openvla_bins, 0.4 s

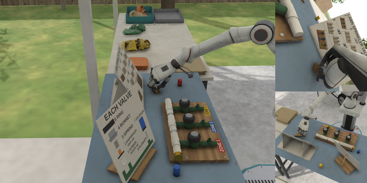R 112 -17 1698, -24 62 75, -91 14 -40, 0, tips 24 54 154, 27 77 157, 9 62 94, -14 58 84, -30 58 76. Base. Camera 1723, -1 -86 -51

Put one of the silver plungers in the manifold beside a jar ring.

129 103 112 128 131 130 0 128 128 128 128 128 128 128 130 126 128 130 126 127 129 126 128 128 128
